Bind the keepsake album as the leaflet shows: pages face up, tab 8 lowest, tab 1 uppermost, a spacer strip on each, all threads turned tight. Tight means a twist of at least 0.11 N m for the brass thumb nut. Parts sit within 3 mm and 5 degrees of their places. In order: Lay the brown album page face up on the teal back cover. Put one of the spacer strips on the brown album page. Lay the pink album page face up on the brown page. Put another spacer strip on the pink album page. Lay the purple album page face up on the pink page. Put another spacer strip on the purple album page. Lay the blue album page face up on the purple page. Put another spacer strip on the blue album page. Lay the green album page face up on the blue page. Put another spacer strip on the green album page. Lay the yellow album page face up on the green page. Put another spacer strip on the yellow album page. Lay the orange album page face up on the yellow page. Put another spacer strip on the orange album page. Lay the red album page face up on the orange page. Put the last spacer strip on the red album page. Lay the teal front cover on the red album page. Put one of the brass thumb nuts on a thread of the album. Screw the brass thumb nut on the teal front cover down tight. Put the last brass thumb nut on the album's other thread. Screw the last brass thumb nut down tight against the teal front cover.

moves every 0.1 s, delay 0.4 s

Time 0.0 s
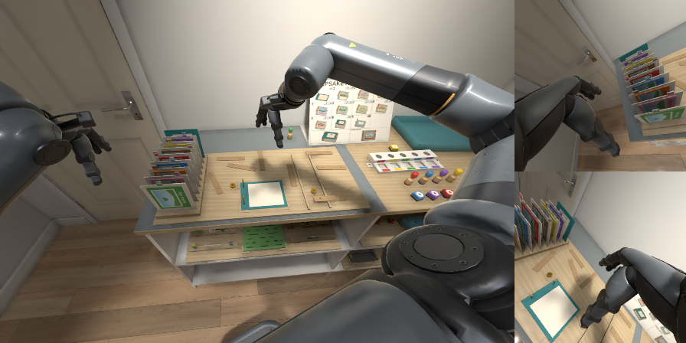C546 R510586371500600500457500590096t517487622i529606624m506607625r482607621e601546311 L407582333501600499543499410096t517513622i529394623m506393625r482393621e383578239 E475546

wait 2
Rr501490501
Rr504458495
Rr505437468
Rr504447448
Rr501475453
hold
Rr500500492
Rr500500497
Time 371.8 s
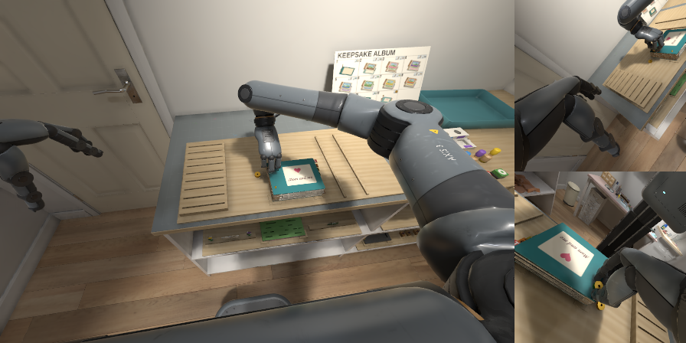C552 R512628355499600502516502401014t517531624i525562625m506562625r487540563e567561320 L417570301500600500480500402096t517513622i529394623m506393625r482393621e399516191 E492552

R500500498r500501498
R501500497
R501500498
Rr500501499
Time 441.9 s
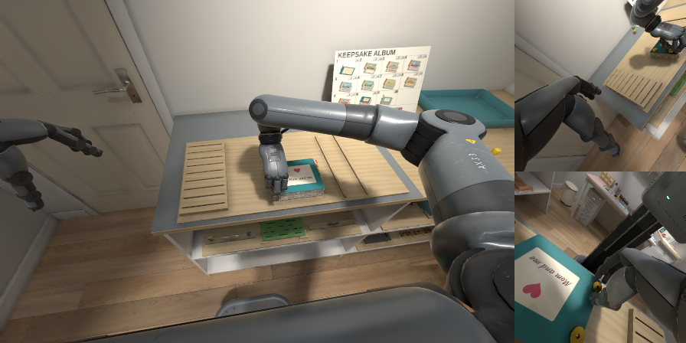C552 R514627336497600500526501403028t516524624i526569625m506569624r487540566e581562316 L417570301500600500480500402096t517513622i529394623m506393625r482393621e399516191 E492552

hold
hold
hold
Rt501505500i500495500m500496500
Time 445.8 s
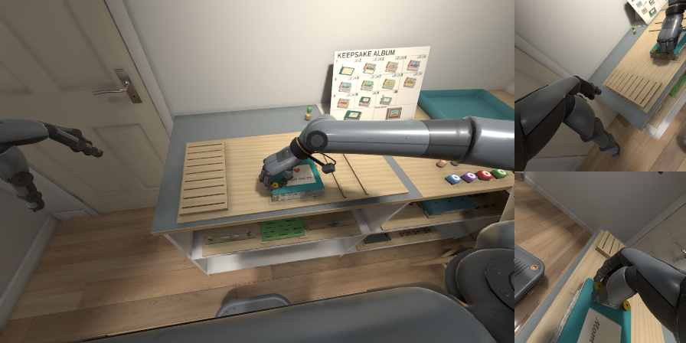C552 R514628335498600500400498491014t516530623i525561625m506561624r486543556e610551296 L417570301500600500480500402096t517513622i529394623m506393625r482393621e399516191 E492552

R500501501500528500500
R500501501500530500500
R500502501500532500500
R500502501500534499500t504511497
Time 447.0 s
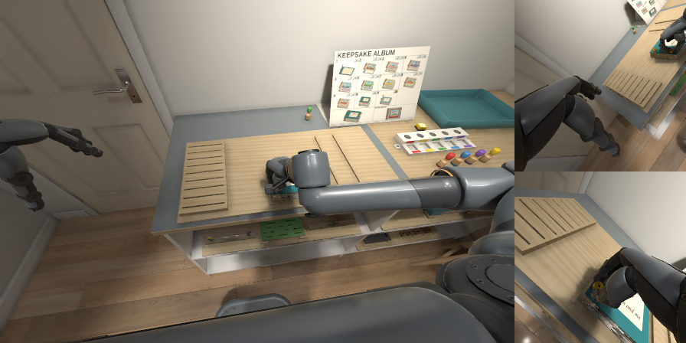C552 R513628336497600500474499597014t517530623i525561625m506560624r486543556e611569293 L417570302500600500480500402096t517513622i529394623m506393625r482393621e399516192 E492552

R501501500500504499500
Rt502510498i500495498m500498499
hold
Rt501505499i500497499m500499500
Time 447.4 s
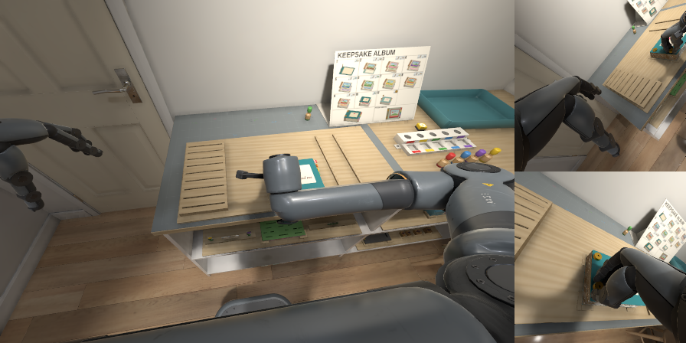C552 R514628336497600500527500596014t517530623i525560625m506560624r486543556e600580300 L417570301500600500480500402096t517513622i529394623m506393625r482393621e399516191 E492552

Rt500501500i500499500m500499500
Rt500499500i500501500m500501500
Rt500499500i500501500m500502500
Rt500498500i500502500m500503500
Rt500498499i500503500m500503500
Rt500495499i501509500m500506500r500499503
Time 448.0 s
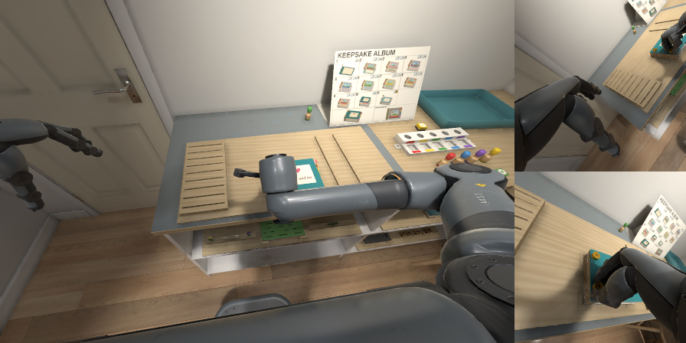C552 R514628336497600501531500595015t517529624i525561625m506561624r486543556e598581300 L417570301500600500480500402096t517513622i529394623m506393625r482393621e399516191 E492552

R500500500i501509500r500498506
Rt500498500i501509500r500498508
hold
R500499500500499500500r500500505
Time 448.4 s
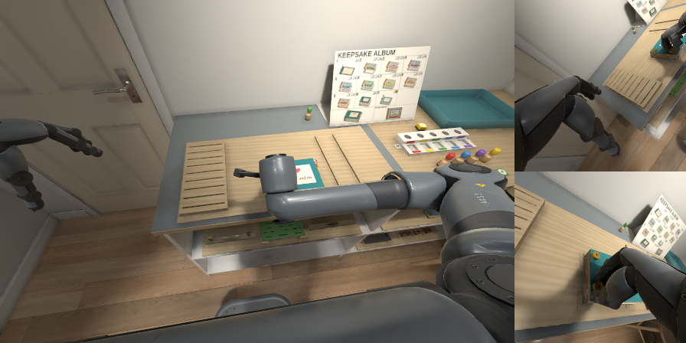C552 R514628336498600501531500595020t517527623i525563625m506564624r486543556e598581300 L417570301500600500480500402096t517513622i529394623m506393625r482393621e399516191 E492552

R500497500500497500500i500501500r500500503
R500496500500492500500i500498500
R500498500500485500500i500496500
R500499500500474500500
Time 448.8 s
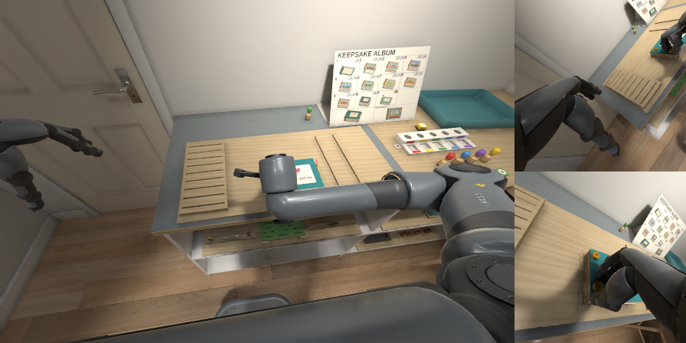C552 R514628336498600501530500595030t517524623i526573625m506568624r487540564e598581300 L417570301500600500480500402096t517513622i529394623m506393625r482393621e399516191 E492552

R501500500500461500500e530470481
R501500499500452501500
R501500499500449501500
R500500499500449501500
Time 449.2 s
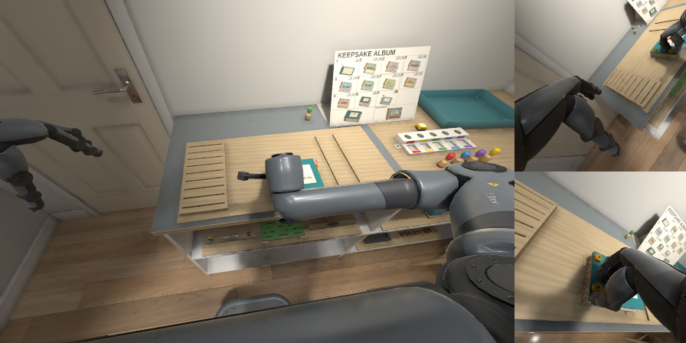C552 R514627336498600500507500600029t517524623i526570625m506568624r487540566e604576297 L417570301500600500480500402096t517513622i529394623m506393625r482393621e399516191 E492552

R500499500500452502500e510463492
R500498501500456502500
R500498501500461502500
R500499500500464501500
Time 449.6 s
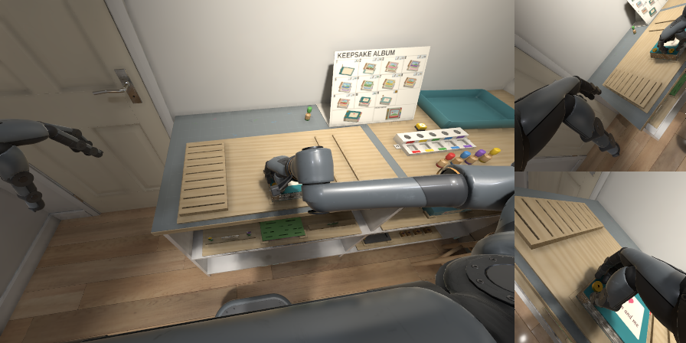C552 R514628335499600500438500579028t517524623i526569625m506568624r487540566e615562289 L417570301500600500480500402096t517513622i529394623m506393625r482393621e399516192 E492552

R500499500500466501500
R500499500500467501500
R499498500500467500500
R499499499500464500500
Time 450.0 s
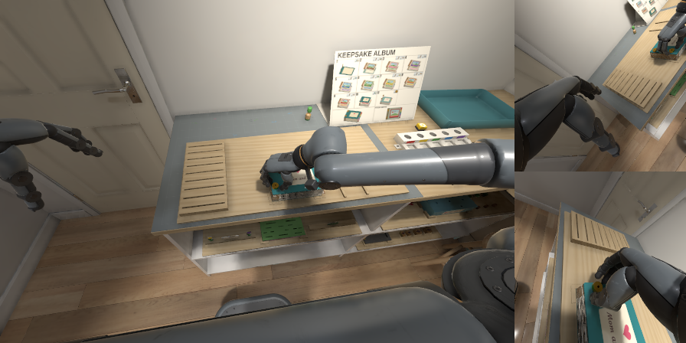C552 R514627335499600500404498529028t517524623i526569625m506568624r487540566e614549291 L417570301500600500480500402096t517513622i529394623m506393625r482393621e399516191 E492552

R499499499500459500500
R500499499499454500500
R500499499499449500500e468513529
R499499500500446500500
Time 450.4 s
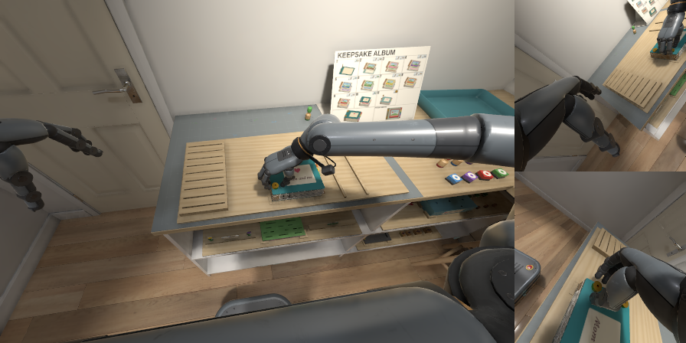C552 R514627336498600501401498487028t517524623i526569625m506568624r487540566e610548295 L417570301500600500480500402096t517513622i529394623m506393625r482393621e399516191 E492552

R499499500500445500500
R499499500500446499500e462507523
R500499500501447499500
R500499500501452499500
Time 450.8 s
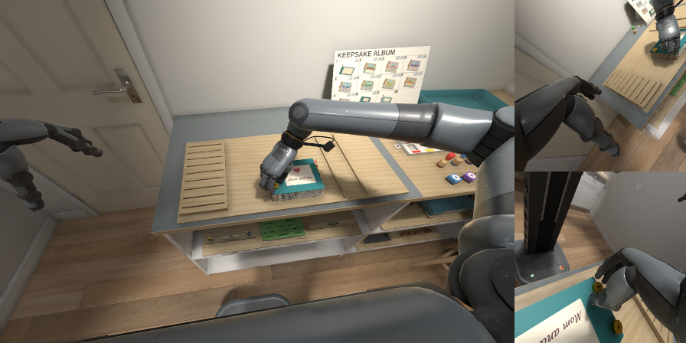C552 R514627336497600501433499426028t517524623i526569625m506568624r487540566e601554305 L417570301500600500480500402096t517513622i529394623m506393625r482393621e399516191 E492552

R500500500500465499500e477500510
R500501500500478499500
R500502500501485499500
R500504499500489499500
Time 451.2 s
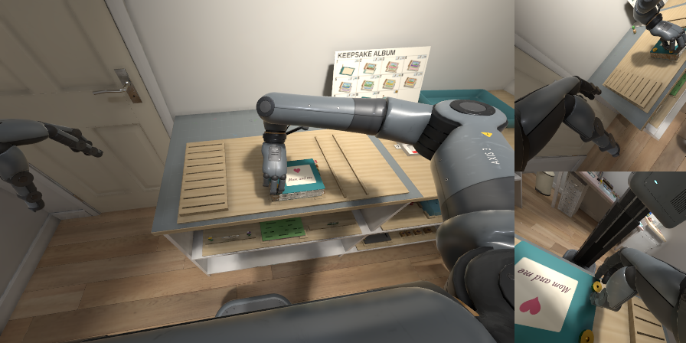C552 R514627336497600501505501400028t517524623i526569625m506568624r487540566e585558315 L417570301500600500480500402096t517513622i529394623m506393625r482393621e399516191 E492552

hold
R500501500500499500500
hold
hold
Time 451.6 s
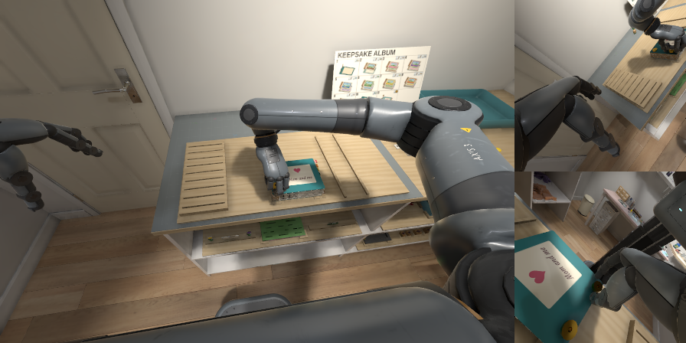C552 R514628336498600500537501407028t517524623i526569625m506568624r487540566e578558318 L417570301500600500480500402096t517513622i529394623m506393625r482393621e399516191 E492552

Rt500503500i500497500m500497500
Rt500504500i500496500m500496500
Ri500495500
Rt500503500i500495500m500496500
Rt500503500i500495500m500496500
Rt500503500i500495500m500496500
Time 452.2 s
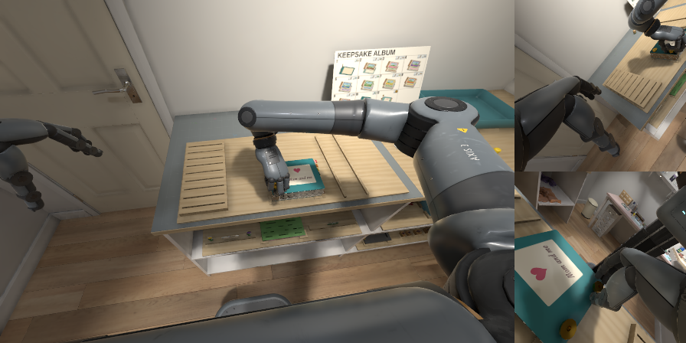C552 R514628336498600500539501408026t517525623i525568625m506567624r487540566e578558318 L417570301500600500480500402096t517513622i529394623m506393625r482393621e399516191 E492552

Rt500499500i500499500m500496500
Rt500501500i500499500m500501500
Rt500505499i500497499m500499499r500500499
Rt501509498i500496499m500498499r500500497
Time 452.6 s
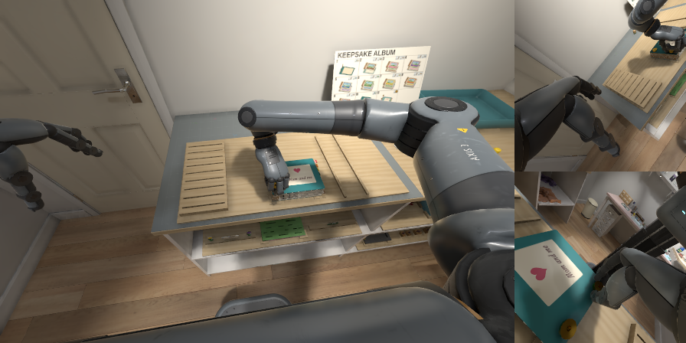C552 R514628336498600500539501408018t517528623i525563625m506563624r487540566e578558318 L417570301500600500480500402096t517513622i529394623m506393625r482393621e399516191 E492552

Rt501507498
Rt501507498i500495498m500496499r500500497
Rr500500497
hold
Rt500507499r500500497
Rr500500497
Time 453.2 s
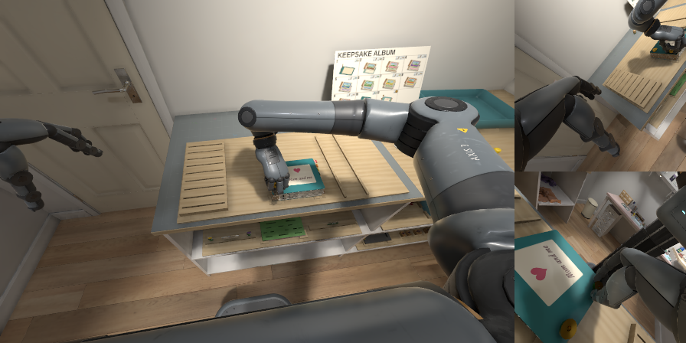C552 R514628336498600500539501408015t517530623i525562625m506562624r487540564e578558318 L417570301500600500480500402096t517513622i529394623m506393625r482393621e399516191 E492552

Rt501508498
Rr500501497
R500500500500503500500
R500500500500513500500t501508498
R500500500500526500500i500495499r500501499
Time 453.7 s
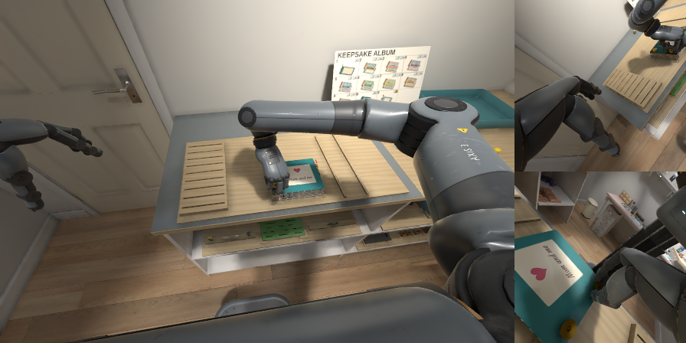C552 R514628336498600500539501408015t517530623i525561624m506561624r487540560e578558318 L417570301500600500480500402096t517513622i529394623m506393625r482393621e399516191 E492552

R500500499500539500500r500502499e522498491
R500500499499547500500
R500500499499551500500t501509498i500494499m500496499
R499500499499553500500m500496498e538492478
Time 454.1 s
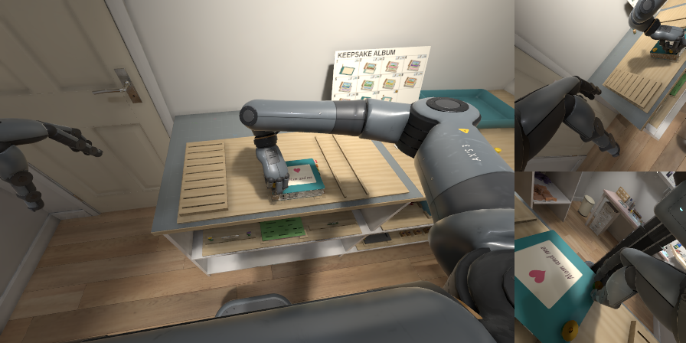C552 R514628336498600500526501404015t517530623i525562624m506561624r487541557e581559317 L417570301500600500480500402096t517513622i529394623m506393625r482393621e399516191 E492552

R499500499499553501500
R499500500499551501500
R499500500499546500500
R500501500499540500500e522487480
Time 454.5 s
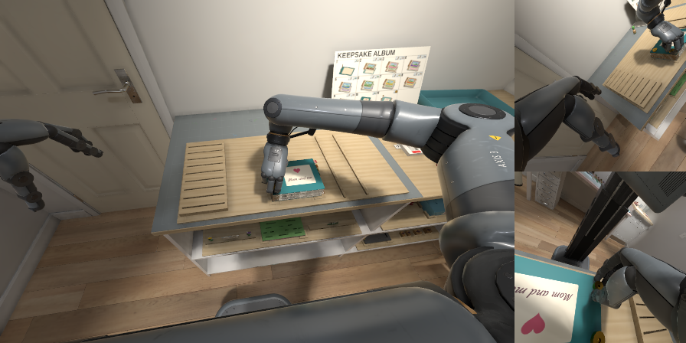C552 R514628335498600500466500406014t517530623i525561625m506561624r486543556e590558312 L417570301500600500480500402096t517513622i529394623m506393625r482393621e399516191 E492552

R500501500500533501500
R500501501500529500500
R500501501500527500500
R500501501500525500500
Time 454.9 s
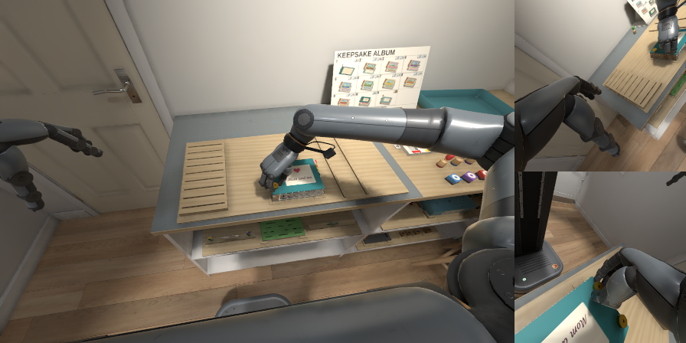C552 R514628336499600500411499455014t516530623i525561625m506560624r486543556e605554302 L417570301500600500480500402096t517513622i529394623m506393625r482393621e399516191 E492552

R500501501500524500500t503510497m500497499
R500501501500525500500
R500501501500526500500
R500501501500527500500
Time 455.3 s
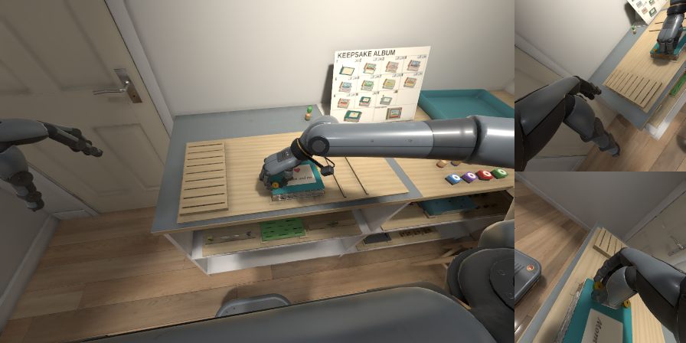C552 R514628336498600500400498503014t516530623i525561625m506560624r486543556e612549294 L417570302500600500480500402096t517513622i529394623m506393625r482393621e399516192 E492552

R500501501500530500500
R500502501500532500500
R500502501500534499500
R500501501500536499500
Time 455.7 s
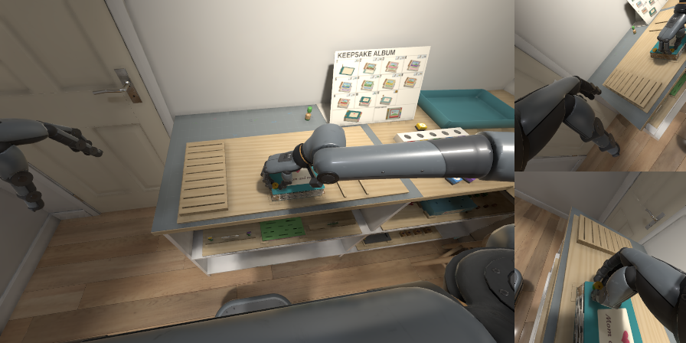C552 R514628335498600500408498540014t517530623i525561625m506560624r486543556e615552290 L417570301500600500480500402096t517513622i529394623m506393625r482393621e399516191 E492552

R500502501500539500500e488525511
R500502501500543499500
R500501502499546499500
R500501502499546499500
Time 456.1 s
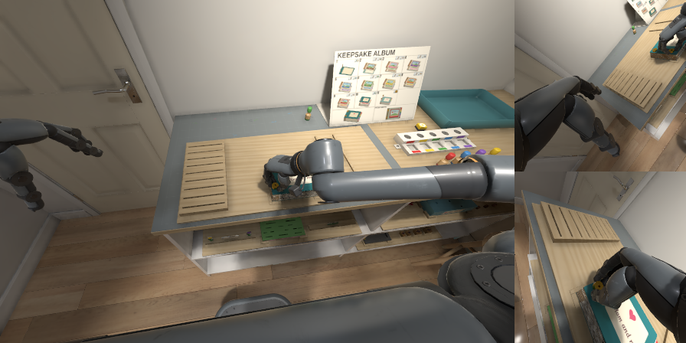C552 R514628335498600500432498573014t517530623i525561625m506560624r486543556e615558289 L417570301500600500480500402096t517513622i529394623m506393625r482393621e399516192 E492552

R500501501500539498500
R500501501500528498500e475519515
R500501500499515499500
hold
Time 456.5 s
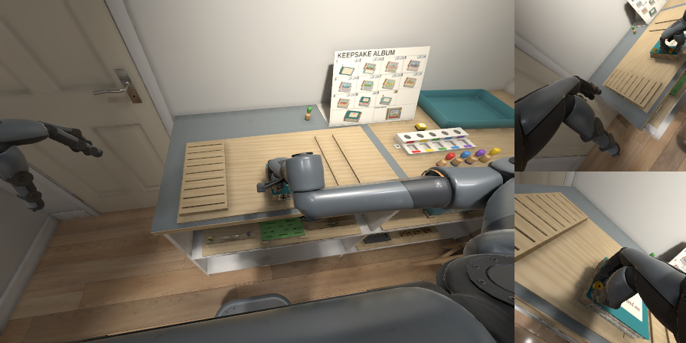C552 R513628336497600500488499599014t517530623i525561625m506560624r486543556e608571295 L417570301500600500480500402096t517513622i529394623m506393625r482393621e399516192 E492552

hold
hold
R500501500500500499500t501507499i500497499m500498500
Rt500502500i500499500m500499500
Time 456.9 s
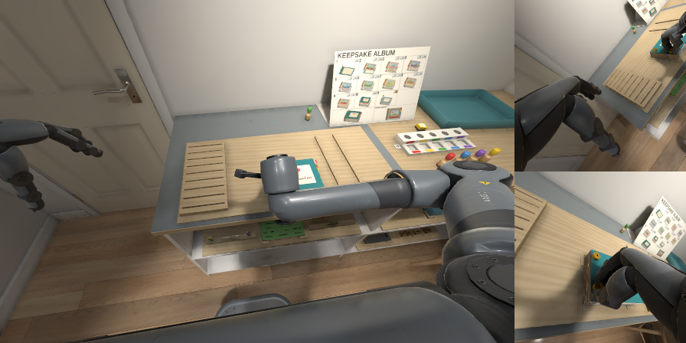C552 R514628336497600501530501595014t517530623i525560625m506560624r486543556e599579301 L417570301500600500480500402096t517513622i529394623m506393625r482393621e399516191 E492552

Rt500499500i500501500m500501500
Rt500499500i500501500m500501500
Rt501498500i500502500m500502500
Rt501498500i500503500m500503500
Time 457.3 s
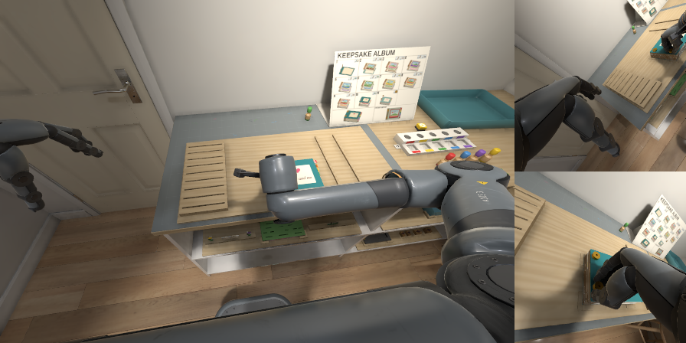C552 R514628336497600500530500595014t517530623i525561625m506560624r486543556e598579301 L417570301500600500480500402096t517513622i529394623m506393625r482393621e399516191 E492552

Rt501495500i501508500m500507500r500499502
Rt500496500i501510500r500498506
R501500501t500499500i501509500r500498507
Ri501507500r500498507
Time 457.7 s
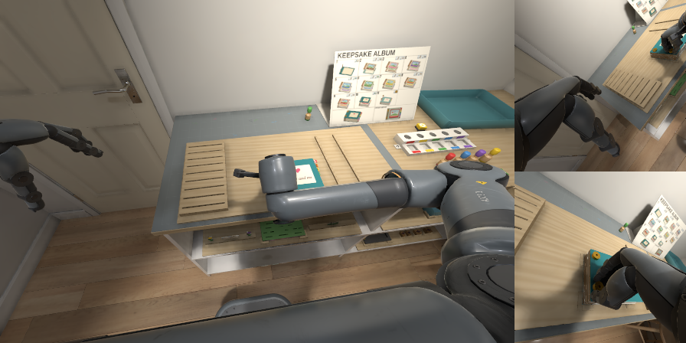C552 R514628336498600500530500595017t516528623i525562625m506562624r486543556e598580301 L417570301500600500480500402096t517513622i529394623m506393625r482393621e399516191 E492552

Rt500501500r500499505
R500498500500497500500i500501500
R500496500500493500500i500499500r500500502
R500497500500486500500i500497500
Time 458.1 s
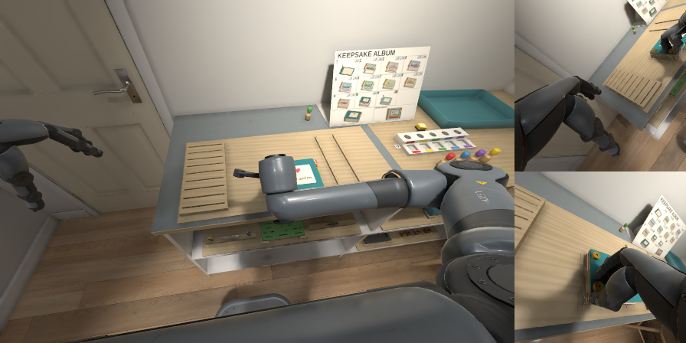C552 R514628336498600500530500595029t517524623i526570625m506568624r487541561e598579301 L417570301500600500480500402096t517513622i529394623m506393625r482393621e399516191 E492552

R500499500500477500500i500496500
R500500499500464500500
R500500499500453501500e532465477
R501500499500449501500
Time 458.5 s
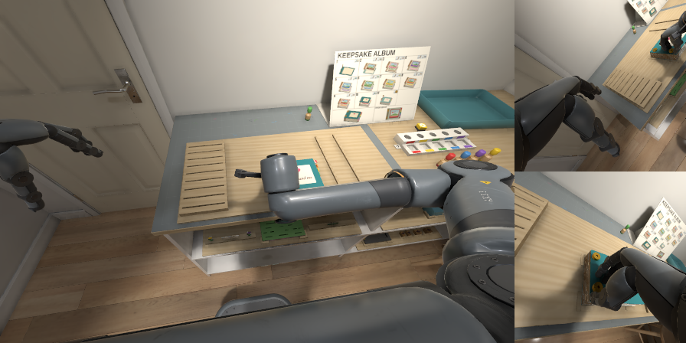C552 R514627336498600500526500597029t517525623i526573625m506569624r487540566e600578300 L417570301500600500480500402096t517513622i529394623m506393625r482393621e399516191 E492552

R501499499500449501500
R500499500500451502500
R500498501500454502500e503467498 Le500499500
R500498501501460502500
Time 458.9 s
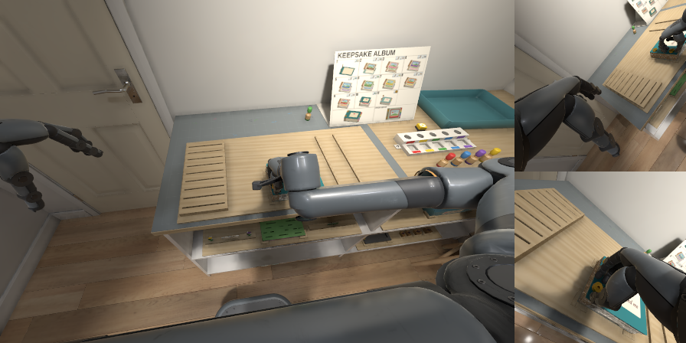C552 R514627336499600500466500594028t517525623i526569625m506569624r487540567e613564291 L417570301500600500480500402096t517513622i529394623m506393625r482393621e399516191 E492552

R500498501500464501500
R500499500500467501500
R499498500500468501500
R500499499500467500500
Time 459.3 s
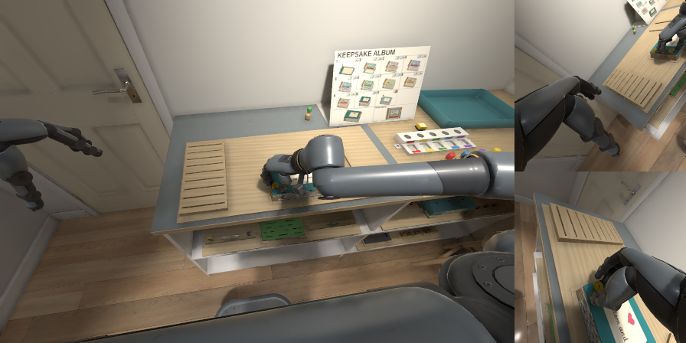C552 R514627335499600500417499556027t517525623i526569625m506569624r487540567e615554289 L417570301500600500480500402096t517513622i529394623m506393625r482393621e399516191 E492552

R499499499500465500500
R499499499499461500500
R500499500499455500500e476513526
R500499500500450500500
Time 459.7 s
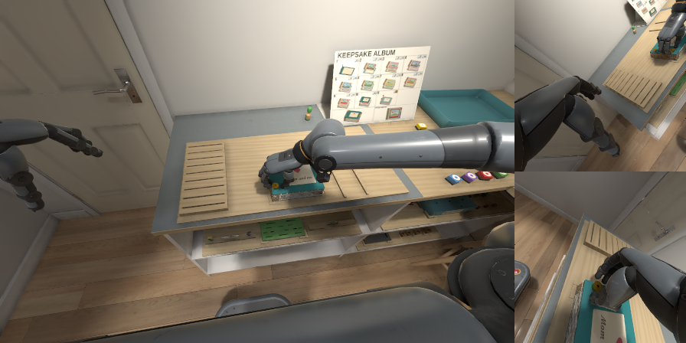C552 R514627336498600501400498509027t517525623i526569625m506569624r487540567e612547294 L417570301500600500480500402096t517513622i529394623m506393625r482393621e399516191 E492552

R499499500500447500500
R499499500500445500500e461510528
R500499500501445499500
R500499500501447499500
